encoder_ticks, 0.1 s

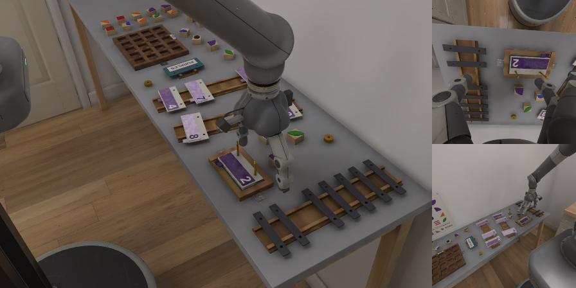R joints 50 51 33 94 -49 53 -113, 585 -257 107, 0 2 -100, -12 99 2, 135, tips 0 -80 176, 30 125 157, 0 78 179, -30 122 159. Torso joints 885. Camera 297 -844 723, 23 72 -66, 93 -36 -7
2621,2632,2424,3121,1490,2656,760,135,0,-80,176,30,125,157,0,78,179,-30,122,159,885

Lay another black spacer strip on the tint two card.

2644,2665,2414,3052,1486,2691,686,135,0,-80,176,30,125,158,0,78,178,-30,126,156,885
